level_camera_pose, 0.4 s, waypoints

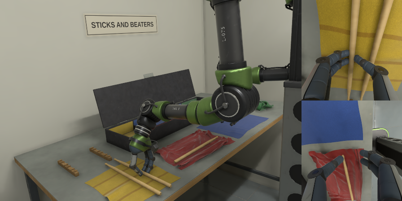R 344 403 1115, 0 100 0, 66 0 -75, 39, tips 0 -29 145, 12 28 147, -12 28 147. L -69 478 833, 0 100 0, -73 0 -69, 9, tips 0 13 144, 12 -13 146, -12 -13 146. Base. Camera 1295, -2 24 97, 100 8 0
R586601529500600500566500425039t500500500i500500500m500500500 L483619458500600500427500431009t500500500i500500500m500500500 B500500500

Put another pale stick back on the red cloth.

R586601529500600500566500425040m500500501 L483618458500600500427500431000t500487494i500511496m500511496
